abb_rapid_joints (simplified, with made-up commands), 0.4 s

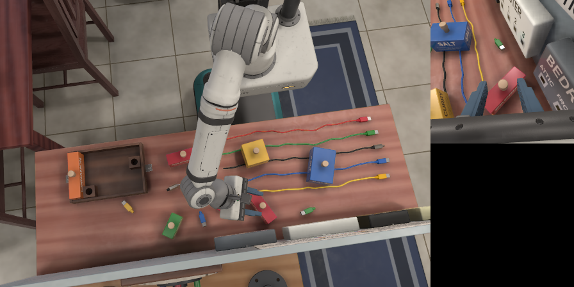R joints 27 29 107 50 66 47, 557 -94 108, 19 70 -69, 97 -26 0, 45. Torso joints 483. Camera 615 -221 1099, -24 3 -97, 14 99 0
MoveAbsJ [26.8,28.9,107.4,50.0,65.6,47.4], v10, fine, tool0;
g_MoveTo 44.7;
Set_torso [482.6];

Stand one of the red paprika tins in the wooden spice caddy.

MoveAbsJ [26.6,29.3,107.4,50.3,65.3,47.2], v10, fine, tool0;
